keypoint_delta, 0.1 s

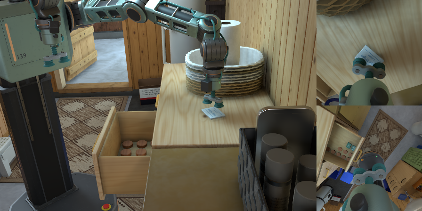R -317 309 951, 0 100 0, -75 0 -66, 40. L 152 515 1038, 0 100 0, 71 0 -70, 40. Camera 1452, -3 44 90, 100 6 0

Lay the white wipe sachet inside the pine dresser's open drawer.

R500500500 L500524500472500528529501472
